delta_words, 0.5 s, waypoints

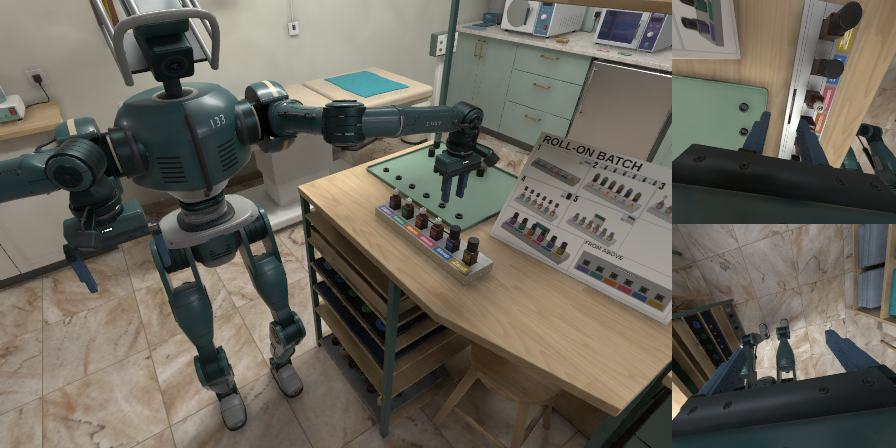R -380 454 490, 0 100 0, -86 0 -51, 110. L 283 548 845, 0 100 0, -89 0 -45, 38. Base. Camera 685, -2 60 80, 100 4 0

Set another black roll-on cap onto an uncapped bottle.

R right 0 L right 18 down 1 away 148 ccw 47
